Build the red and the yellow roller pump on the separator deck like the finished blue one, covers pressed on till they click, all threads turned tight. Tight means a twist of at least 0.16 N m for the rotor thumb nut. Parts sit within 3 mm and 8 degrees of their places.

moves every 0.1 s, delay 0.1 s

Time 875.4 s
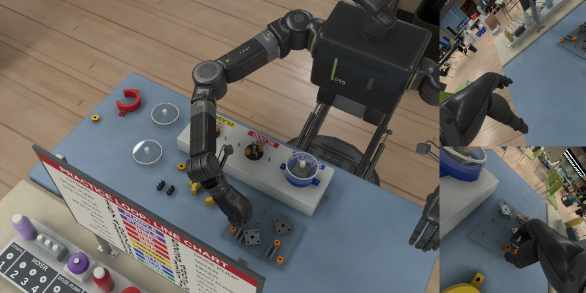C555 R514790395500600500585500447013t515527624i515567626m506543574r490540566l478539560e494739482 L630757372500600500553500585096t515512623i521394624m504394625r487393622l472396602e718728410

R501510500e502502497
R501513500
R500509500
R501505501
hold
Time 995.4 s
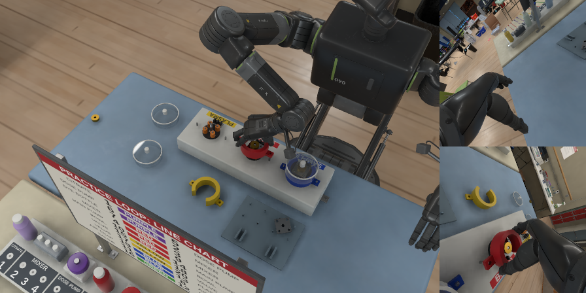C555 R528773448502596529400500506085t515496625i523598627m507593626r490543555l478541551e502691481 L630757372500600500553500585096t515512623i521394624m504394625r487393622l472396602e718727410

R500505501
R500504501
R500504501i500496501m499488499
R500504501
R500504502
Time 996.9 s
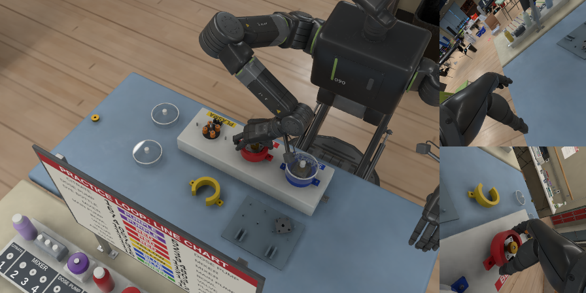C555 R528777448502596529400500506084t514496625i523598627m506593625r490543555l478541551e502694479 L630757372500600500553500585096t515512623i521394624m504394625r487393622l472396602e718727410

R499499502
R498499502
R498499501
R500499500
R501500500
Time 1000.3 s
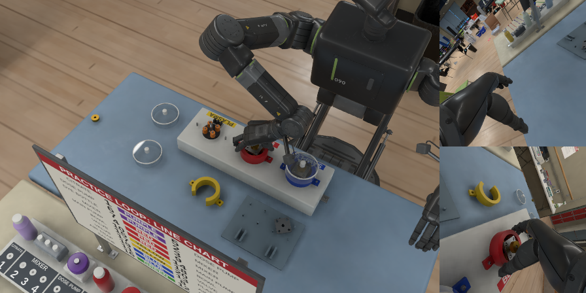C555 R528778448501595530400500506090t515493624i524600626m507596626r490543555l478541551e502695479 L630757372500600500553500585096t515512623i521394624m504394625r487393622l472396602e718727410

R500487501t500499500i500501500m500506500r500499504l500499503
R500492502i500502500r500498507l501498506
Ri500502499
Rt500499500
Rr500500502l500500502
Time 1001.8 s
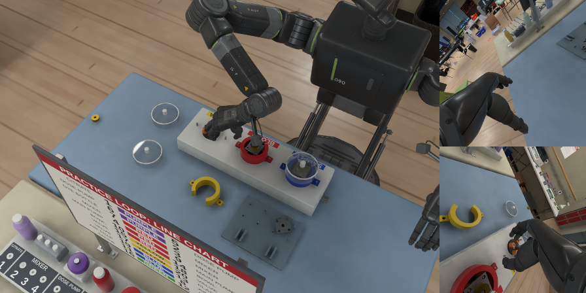C555 R502767451501598521400500506048t515515625i524578625m506578625r490540566l479539560e491692504 L630757372500600500553500585096t515512623i521394624m504394625r487393622l472396602e718727410

R440513508494499501500t500509500i500495500m500495500e483528540
R440513507493499501500t500503500i500496500m500496500e484536539
R441513507493500501500t500504500e488534534
R441513508494500501500t501503499i500496499m500496499l500500499e492530529
R440513508494499501500t500502500i500499500m500499500l501500500e495524525
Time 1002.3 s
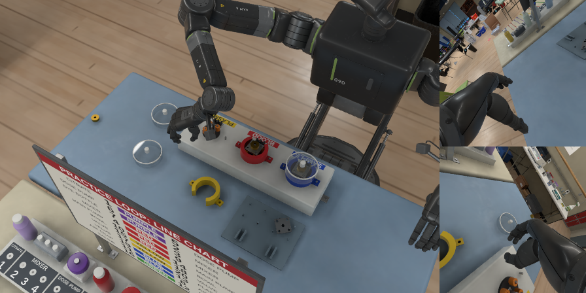C555 R471774454501599511400500504027t515525625i524567625m506567625r490540566l479539560e483706523 L630757372500600500553500585096t515512623i521394624m504394625r487393622l472396602e718727410

R443513507494499501500
R448510506494499501500
R461511505495500501500
R477515503497500501500
R490514501
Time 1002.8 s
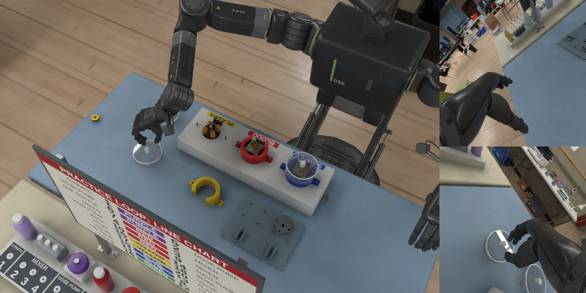C555 R444781457501600502400501503024t515527625i524566625m506566625r490540566l479539560e482715532 L630757372500600500553500585096t515512623i521394624m504394625r487393622l472396602e718728410

R497507500499500501500
hold
hold
hold
hold
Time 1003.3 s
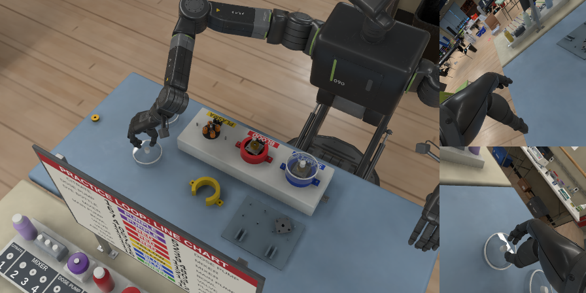C555 R441785457500600500400500503024t515527625i524566625m506566625r490540566l479539560e481717532 L630757372500600500553500585096t515512623i521394624m504394625r487393622l472396602e718728410

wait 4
R501498500
hold
hold
R501499500
hold
hold
R502504498
R502509495
R502512496
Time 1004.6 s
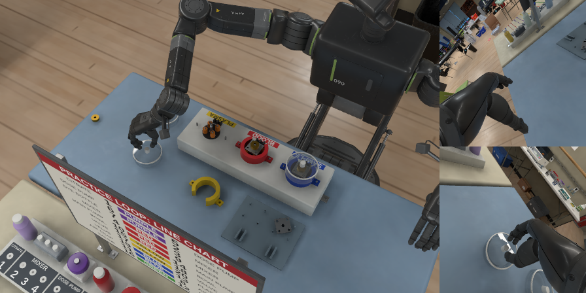C555 R442786456500600500400500503024t515527625i524566625m506566625r490540566l479539560e481717531 L630757372500600500553500585096t515512623i521394624m504394625r487393622l472396602e718728410

R501511498e500500494
R501506501
R501501501
hold
R500499500
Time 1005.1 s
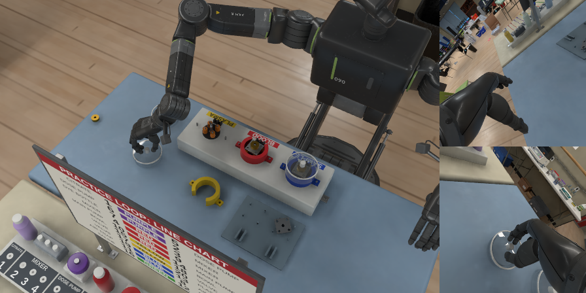C555 R442790455500600500400500503024t515527625i524566625m506566625r490540566l479539560e481717529 L630757372500600500553500585096t515512623i521394624m504394625r487393622l472396602e718727410

hold
hold
Rt500503500i500497500m500497500
Rt500506500i500495500m500495500
Ri500495500m500495500
Rt500505500i500495500m500495500
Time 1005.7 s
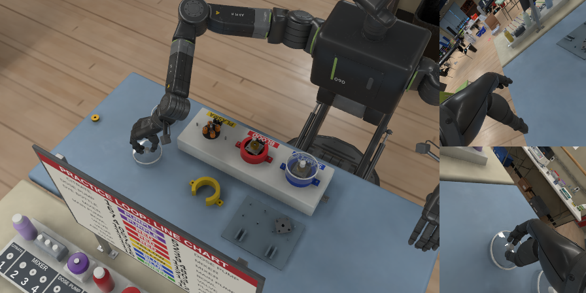C555 R442790455500600500400500503017t515531625i524562625m506562625r490540566l479539560e481717529 L630757372500600500553500585096t515512623i521394624m504394625r487393622l472396602e718727410

Rt500505500i500495500m500495500
Rt500505500i500494500m500495500
Rt500500499i500494500m500500499
Rt500500499i500494500m500500499
Rt500507498i499498499m500496498
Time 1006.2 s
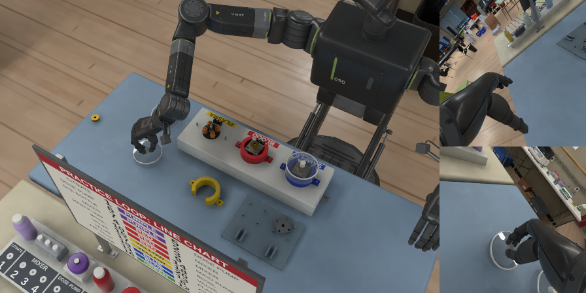C555 R442790455500600500400500503010t515533625i524556626m506559626r490540566l479539560e481717529 L630757372500600500553500585096t515512623i521394624m504394625r487393622l472396602e718727410

Rt501512497i499498498m500494498r500500498l500500498
Rr500500497l500500497
hold
Rt501509498i499497499r500500497l500500497
Rr500500497
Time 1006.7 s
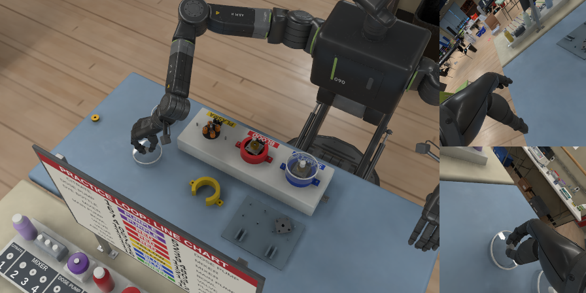C555 R442790455500600500400500503008t515535624i524556625m507559626r490540563l479539557e481717529 L630757372500600500553500585096t515512623i521394624m504394625r487393622l472396602e718727410

hold
Ri499496499m499494498r500500497l501501498
R502492500t501510497l501501498
R504481500r500501498l500501498
R513468499r500501498l500501498
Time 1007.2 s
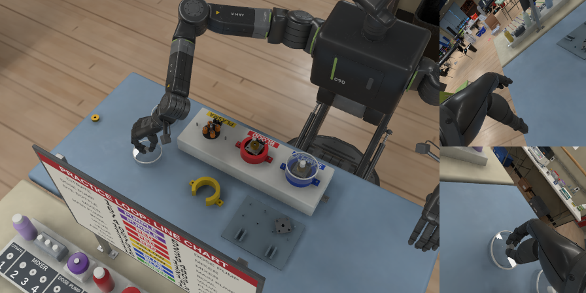C555 R442788455500600500400500503007t515535625i524556626m506559626r490540559l479540553e481717529 L630757372500600500553500585096t515512623i521394624m504394625r487393622l472396602e718727410

R526459499t500510497
R539456497i499495498r499501498l500501499e502485506
R549460496t500511497m500493498e503483500 Le501499500
R557469495m500493497r499501499l500501499e502485495
R563478496r500502499e502487488
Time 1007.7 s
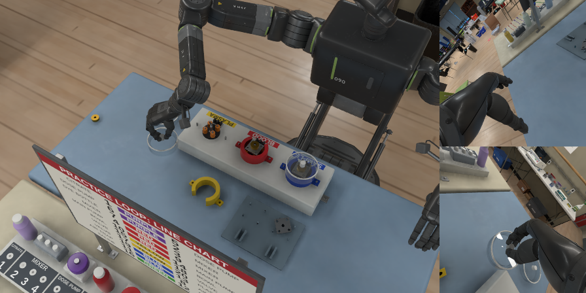C555 R460769454499600500400499503007t515535625i524555625m506559626r490542557l478541552e482711532 L630757372500600500553500585096t515512623i521394624m504394625r487393622l472396602e718726410

R564483495e502485483
R565486495e503484476
R566486495e505481470
R566486496e507481465
R567485495e514471459
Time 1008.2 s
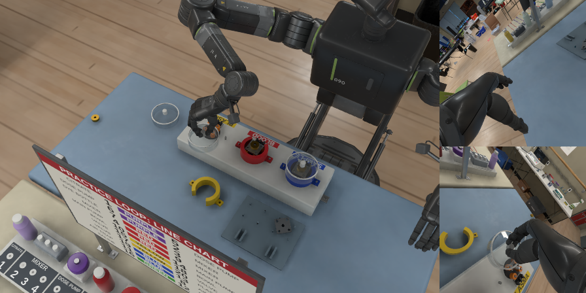C555 R492761451499600500400499503007t515535625i524555625m506559626r490543556l478542551e484704522 L630757372500600500553500585096t515512623i521394624m504394625r487393622l472396602e718727410

R566488495e522460457
R563495496e527460456
R555507497e525476455
R543518498e518493459
R528521499
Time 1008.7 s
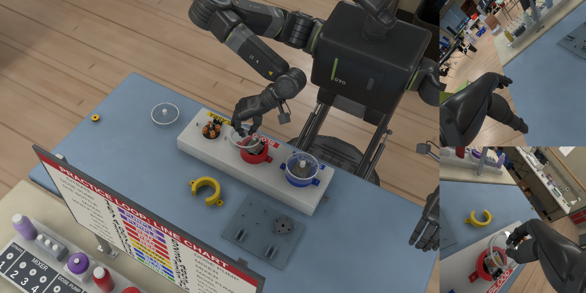C555 R523760448499600500400499503007t515535625i524555625m506559626r490543556l478542551e494688501 L630757372500600500553500585096t515512623i521394624m504394625r487393622l472396602e718727410

R514517500
R505508501
hold
hold
hold
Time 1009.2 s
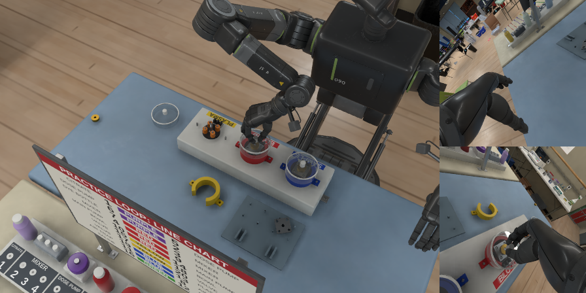C555 R529766448499600500400499503007t515535625i524555625m506559626r490543556l478542551e497689491 L630757372500600500553500585096t515512623i521394624m504394625r487393622l472396602e718727410

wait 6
R499499502
hold
hold
hold
R499500501
R498501502
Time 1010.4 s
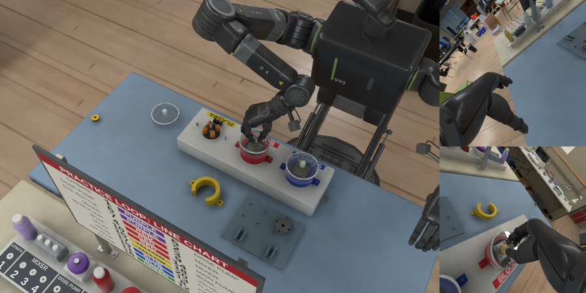C555 R529766448500600500400500503007t515535625i524555625m506559626r490543556l478542551e497689492 L630757372500600500553500585096t515512623i521394624m504394625r487393622l472396602e718727410

R498503502
R498504502t499512496
R499504501
R500504501
R500503501
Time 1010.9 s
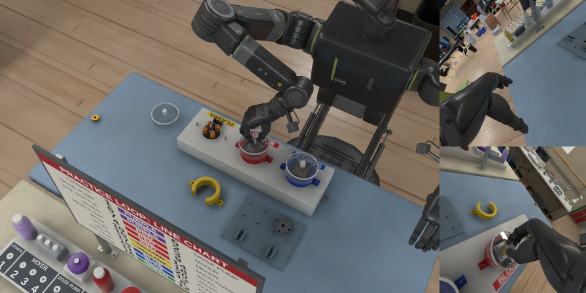C555 R528768448500600500400500503007t515536625i524555625m506559626r490543556l478542551e497690491 L630757372500600500553500585096t515512623i521394624m504394625r487393622l472396602e718727410

R500499501
hold
hold
hold
R500499502
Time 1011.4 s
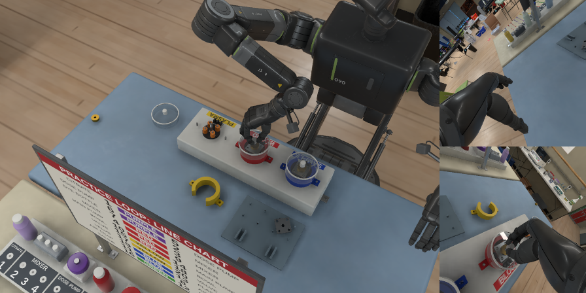C555 R528768448500600500400500503007t515536625i524555625m506559626r490543556l478542551e497690491 L630757372500600500553500585096t515512623i521394624m504394625r487393622l472396602e718727410

hold
hold
R499501502
R499503502
R500504502
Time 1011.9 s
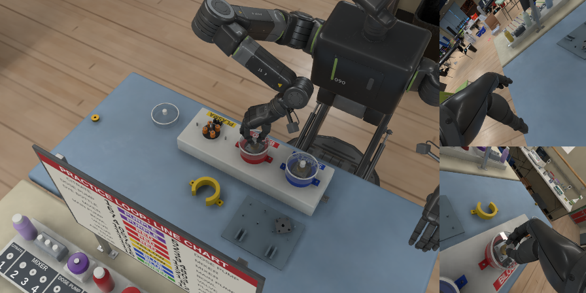C555 R528768448500600500400499503007t515536625i524555625m506559626r490543556l478542551e497690491 L630757372500600500553500585096t515512623i521394624m504394625r487393622l472396602e718727410

R499505502
R499506502
R499508502
R499509502
R498511502t502512496
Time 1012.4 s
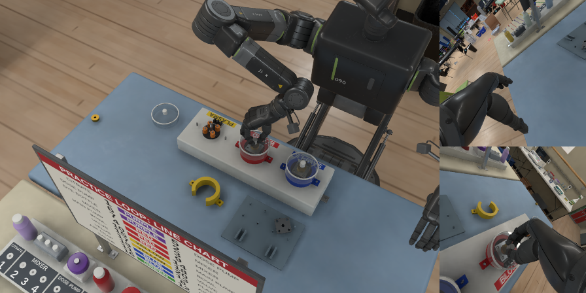C555 R528769448499600500400499503006t514535625i524554625m506558625r490543556l478542551e497691491 L630757372500600500553500585096t515512623i521394624m504394625r487393622l472396602e718727410

R498511502
hold
R498510502
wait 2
R498504502
R498499502
